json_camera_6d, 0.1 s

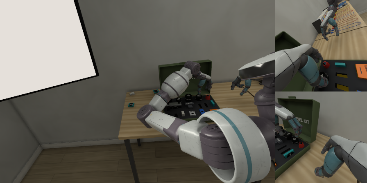R 755 -7 1144, -30 87 39, -27 -47 84, 40, tips 22 16 153, 21 99 155, 9 54 93. L 510 -12 1162, 16 85 51, -84 39 -38, 75, tips 21 -10 153, 34 -105 154, 9 -105 155. Base. Camera 1601, -14 -85 -51
{"right": {"position": [0.755, -0.007, 1.144], "rotation": [-0.915, -0.148, -0.375, -0.269, -0.471, 0.840], "gripper": 0.040, "thumb": [0.022, 0.016, 0.153], "index": [0.021, 0.099, 0.155], "middle": [0.009, 0.054, 0.093]}, "left": {"position": [0.510, -0.012, 1.162], "rotation": [0.521, 0.370, -0.769, -0.839, 0.386, -0.383], "gripper": 0.075, "thumb": [0.021, -0.010, 0.153], "index": [0.034, -0.105, 0.154], "middle": [0.009, -0.105, 0.155]}, "base": [0.000, 0.000, 0.000]}

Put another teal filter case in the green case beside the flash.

{"right": {"position": [0.755, -0.007, 1.144], "rotation": [-0.915, -0.149, -0.375, -0.268, -0.470, 0.841], "gripper": 0.040, "thumb": [0.022, 0.016, 0.153], "index": [0.021, 0.100, 0.155], "middle": [0.009, 0.054, 0.092]}, "left": {"position": [0.457, 0.005, 1.138], "rotation": [0.569, 0.300, -0.765, -0.803, 0.405, -0.438], "gripper": 0.075, "thumb": [0.021, -0.010, 0.153], "index": [0.034, -0.105, 0.154], "middle": [0.009, -0.105, 0.155]}, "base": [0.000, 0.000, 0.000]}
